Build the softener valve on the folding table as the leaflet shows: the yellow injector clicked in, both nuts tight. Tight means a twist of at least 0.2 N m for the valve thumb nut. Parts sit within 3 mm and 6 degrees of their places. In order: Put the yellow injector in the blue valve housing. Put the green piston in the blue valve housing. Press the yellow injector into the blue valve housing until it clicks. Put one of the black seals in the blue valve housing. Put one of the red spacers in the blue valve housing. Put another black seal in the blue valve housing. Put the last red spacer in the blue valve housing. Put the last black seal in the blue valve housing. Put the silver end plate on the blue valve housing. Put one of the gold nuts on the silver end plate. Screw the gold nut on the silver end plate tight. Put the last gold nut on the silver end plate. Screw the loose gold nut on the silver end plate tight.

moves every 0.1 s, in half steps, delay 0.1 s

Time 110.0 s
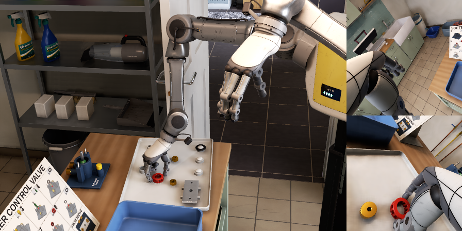C530 R473767605500600500411500454028t513519634i517579635m507547580r489543571e506641658 L531616467500600500571500571103t509510633i525388635m507387635r489387631e620608449

Rt501505500i500495500
Rt500502500i500498500
Rt500506499i500494499m500500499r500500499
Rt501510498i501490497m500500496r500500497
Rt500511498i501489497
Rt501512498i501488497m500500497r500500497
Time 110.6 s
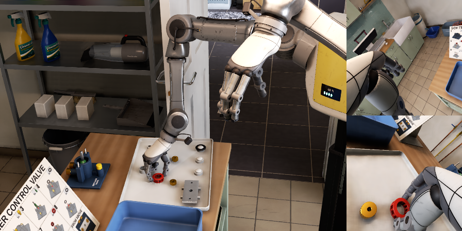C530 R473767605500600500411500454024t514521634i516576636m507547579r489543570e506641658 L531616467500600500571500571103t509510633i525388635m507387635r489387631e620608449

Rt501512498m500500497r500500497
Rt501512498m500500497r500500497
R503490499t501512498m500500497r500500497
R503480499t501512498m500500497r500501497
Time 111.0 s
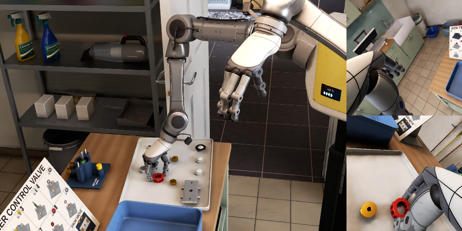C530 R473767605500600500411500454024t514521634i516575635m507547574r489543566e506641658 L531616467500600500571500571103t509510633i525388635m507387635r489387631e620608449

R499462502500502500500t501512498m500500497r500501497
R494444504t500512498m500500497r500501497
R475428506500502500500t500512498m500500497r500501498
R449420508500502500500t500512498m500501497
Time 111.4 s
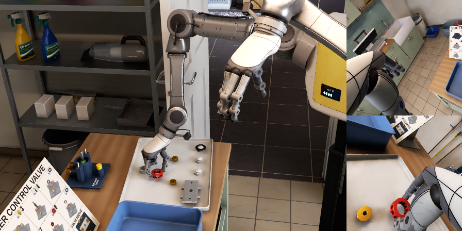C530 R472760605501600500411500455024t514521634i516575635m507547571r489544562e507636661 L531616467500600500571500571103t509510633i525388635m507387635r489387631e620608449

R426422515500504500500t500512498r500502499
R412430517t500512498m500501499
R404438518499502502500t500512498
R400444518499502502500t500512498
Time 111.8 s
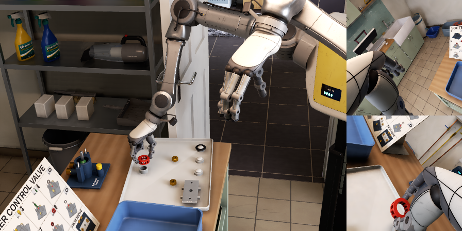C530 R458745607501600500410501456024t514521634i516575635m507548568r489546561e510626664 L532616467500600500571500571103t509510633i525388635m507387635r489387631e620608449

R399450519501504503500t500512498
R397456519501504503500t500512498
R395464520501504503500t500512498
R392472520t500512498
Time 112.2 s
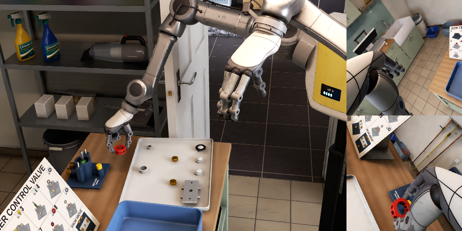C530 R437736611500600500409500458024t514521634i516575635m507548568r489546561e509624661 L531616467500600500571500571103t509510633i525388635m507387635r489387631e620608449

R392482520501504503500t500512498
R395494520t500512498e466558447
R409504518t500512498e467570446
R428512516502504501500t499512498e474574449 Le494502504
